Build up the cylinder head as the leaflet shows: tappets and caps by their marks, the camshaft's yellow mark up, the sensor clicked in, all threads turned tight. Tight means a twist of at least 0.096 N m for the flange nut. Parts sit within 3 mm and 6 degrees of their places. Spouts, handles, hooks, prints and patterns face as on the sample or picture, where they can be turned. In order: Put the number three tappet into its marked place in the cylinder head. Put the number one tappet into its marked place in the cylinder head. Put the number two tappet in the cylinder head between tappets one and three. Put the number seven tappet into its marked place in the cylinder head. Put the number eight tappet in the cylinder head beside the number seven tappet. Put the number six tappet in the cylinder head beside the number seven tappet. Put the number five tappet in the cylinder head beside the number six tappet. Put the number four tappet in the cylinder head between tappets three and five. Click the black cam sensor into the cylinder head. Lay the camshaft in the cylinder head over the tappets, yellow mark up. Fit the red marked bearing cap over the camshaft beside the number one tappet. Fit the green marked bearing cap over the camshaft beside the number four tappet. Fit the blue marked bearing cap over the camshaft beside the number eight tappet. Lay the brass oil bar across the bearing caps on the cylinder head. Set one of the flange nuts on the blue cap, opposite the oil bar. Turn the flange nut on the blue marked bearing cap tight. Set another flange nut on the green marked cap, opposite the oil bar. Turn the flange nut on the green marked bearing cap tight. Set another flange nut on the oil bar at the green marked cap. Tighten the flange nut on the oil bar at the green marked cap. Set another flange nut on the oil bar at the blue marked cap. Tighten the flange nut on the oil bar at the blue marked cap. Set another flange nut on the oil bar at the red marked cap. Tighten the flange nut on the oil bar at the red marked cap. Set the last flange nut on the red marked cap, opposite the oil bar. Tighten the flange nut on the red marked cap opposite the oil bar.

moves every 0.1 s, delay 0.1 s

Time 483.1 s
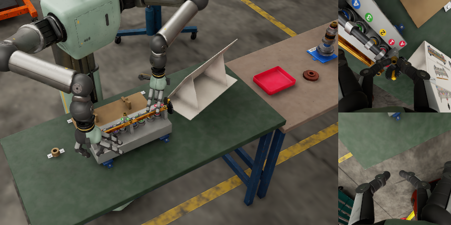C545 R428776471500600500599500516020t500481645i523603629m500518647r477603629e361689506 L487814586500600500529500596010t500513645i523397628m500486645r477396628e528713638

hold
L498499499500522500500
L498500499500545500500e498495497
L498500499500553500500
L498500500500553499500
L497500500500553500500e498493498
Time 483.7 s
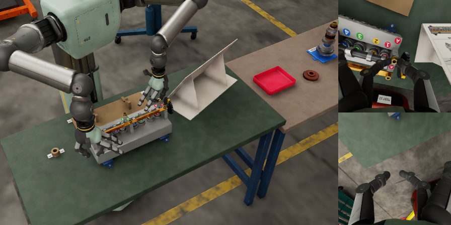C545 R428776471500600500599500516020t500481645i523603629m500518647r477603629e361689506 L487814586500600500580500560010t500514645i523397628m500486645r477396628e528710637

L497500500500553500500
L498500500500553500500
L498500500500553500500e498493498
L498500501500554500500
L498500501499553500500
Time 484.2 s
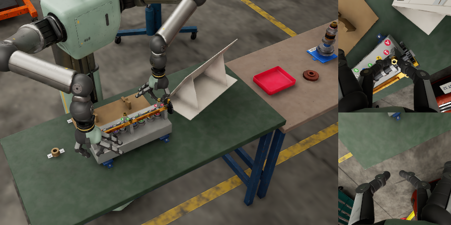C545 R427776471500600500599500516020t500481645i523603629m500518647r477603629e361689506 L487815586500600500594500465010t500514645i523397628m500486645r477396628e526706635

L498500501499553500500e496493497
L498500501500553499500
L498499501500554499500
L498500501500553500500e496492497
L499500501500553500500
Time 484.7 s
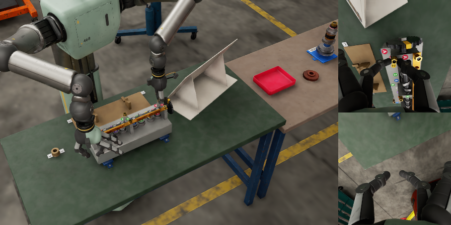C545 R427776471500600500599500516020t500481645i523603629m500518647r477603629e361689506 L487815586500600500520500402010t500514645i523397628m500486645r477396628e524701634

L499499501500550499500
L499500501500531499500
L499500500500511500500
hold
hold
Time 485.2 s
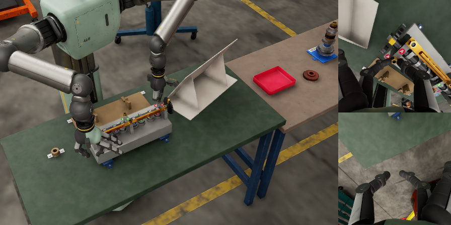C545 R427776471500600500599500516020t500481645i523603629m500518647r477603629e361689506 L487815586500600500463500407010t500514645i523397628m500486645r477396628e522698633

Lt500496499m500504499
L499500501500497500500t500499500m500501500
L499500501500494500500t500501500m500499500
L499500501500489500500
L499500500500473500500t500501500m500499500
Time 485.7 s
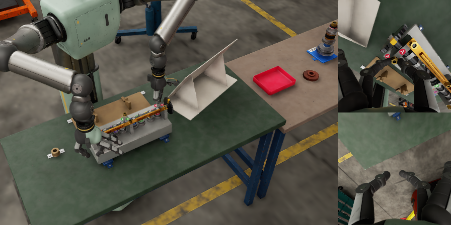C545 R427776471500600500599500516020t500481645i523603629m500518647r477603629e361689506 L487815586500600500469500405012t500515646i523397628m500485646r477396628e523698633

L499499500500457500500m500498500e503506502
L498499500500450500500t500502499m500497500
L497499500501449500500t500502499
L498500501501449500500
L498500500500449500500m500500499e503509502
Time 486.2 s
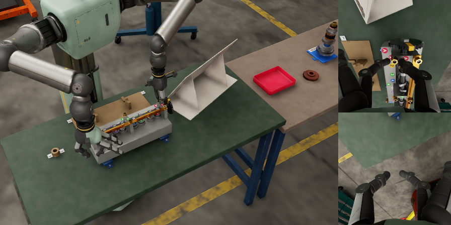C545 R427776471500600500599500516020t500481645i523603629m500518647r477603629e361689506 L487814586500600500549500413017t500517645i523397628m500482646r477396628e525702634

L498500500500449500500t500503500m500500501
L498499500500449500500t500502500i500501501r500501501
L499500500500448500500m500500501
L498500500501449500500e502509500
L498499500501448500500
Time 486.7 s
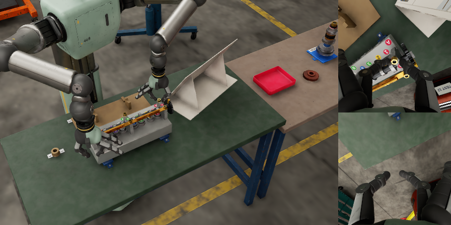C545 R427776471500600500599500516020t500481645i523603629m500518647r477603629e361689506 L487815586500600500600500491020t500520645i523397629m500482646r477397629e527707636

L498499500500448500500
L498500500500448500500e503508503
L498500501500449500500
L499500500500449500500
L498500500500452500500e502508502
